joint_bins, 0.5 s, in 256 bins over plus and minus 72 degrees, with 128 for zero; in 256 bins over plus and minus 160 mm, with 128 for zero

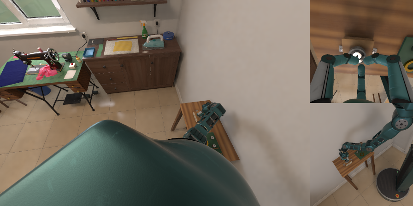R joints 3 32 58 24 -56 143, 611 11 62, -1 2 -100, -89 -45 1, 13, tips 0 -15 136, 13 7 136, -12 7 136. Torso joints 747. Base. Camera 80 48 847, 37 36 -85, 69 -72 0

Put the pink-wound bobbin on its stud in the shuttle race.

148 111 157 132 112 120 47 128 124 128 130 130 128 124 130 128 128 128 128 128
